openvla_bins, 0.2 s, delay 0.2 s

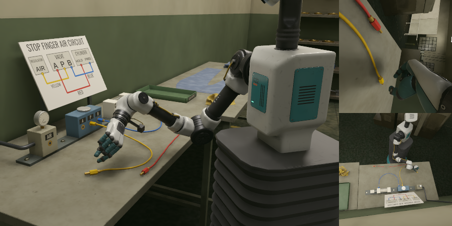R -242 150 1094, -71 70 -8, 41 32 -85, 14, tips 15 26 124, 15 68 125, 6 43 73, -10 40 66, -21 39 59. Base. Camera 557, 3 -95 -31

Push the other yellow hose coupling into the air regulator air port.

126 132 128 128 129 128 38 128 128 128 128 128 128 128 128 128 128 128 128 128 128 128 128 128 128
